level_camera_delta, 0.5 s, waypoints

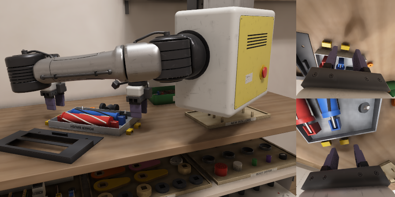R -42 291 865, 0 100 0, 35 0 94, 44. L -390 291 987, 0 100 1, 34 -1 94, 43. Base. Camera 352, -1 27 96, 100 3 0

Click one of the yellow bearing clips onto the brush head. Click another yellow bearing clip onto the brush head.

R499547497500500500500 L500547501 B500500500
